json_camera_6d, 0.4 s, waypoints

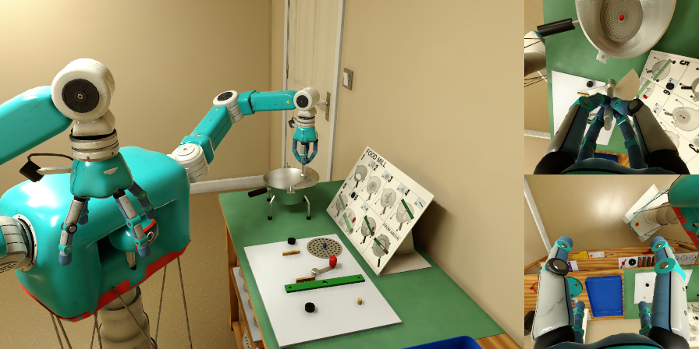R -222 86 609, 0 91 42, 58 -34 74, 126, tips 0 -73 123, 72 0 123, 0 72 123, -72 0 123. L 146 -50 1420, 1 90 43, 29 -41 86, 5, tips 0 6 123, 10 0 123, 0 -13 123, -8 0 123. Base. Camera 830, 0 -91 -42
{"right": {"position": [-0.222, 0.086, 0.609], "rotation": [-0.815, -0.244, 0.526, 0.580, -0.344, 0.738], "gripper": 0.126, "thumb": [0.000, -0.073, 0.123], "index": [0.072, 0.000, 0.123], "middle": [0.000, 0.072, 0.123], "ring": [-0.072, 0.000, 0.123]}, "left": {"position": [0.146, -0.050, 1.420], "rotation": [-0.957, -0.112, 0.267, 0.289, -0.410, 0.865], "gripper": 0.005, "thumb": [0.000, 0.006, 0.123], "index": [0.010, 0.000, 0.123], "middle": [0.000, -0.013, 0.123], "ring": [-0.008, 0.000, 0.123]}, "base": [0.000, 0.000, 0.000]}

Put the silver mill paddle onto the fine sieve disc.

{"right": {"position": [-0.222, 0.086, 0.609], "rotation": [-0.815, -0.243, 0.526, 0.580, -0.344, 0.738], "gripper": 0.126, "thumb": [0.000, -0.073, 0.123], "index": [0.072, 0.000, 0.123], "middle": [0.000, 0.072, 0.123], "ring": [-0.072, 0.000, 0.123]}, "left": {"position": [0.113, -0.093, 1.526], "rotation": [-0.974, 0.099, -0.202, -0.225, -0.409, 0.884], "gripper": 0.000, "thumb": [0.000, -0.016, 0.107], "index": [-0.019, -0.001, 0.100], "middle": [0.000, 0.019, 0.099], "ring": [0.021, -0.001, 0.100]}, "base": [0.000, 0.000, 0.000]}
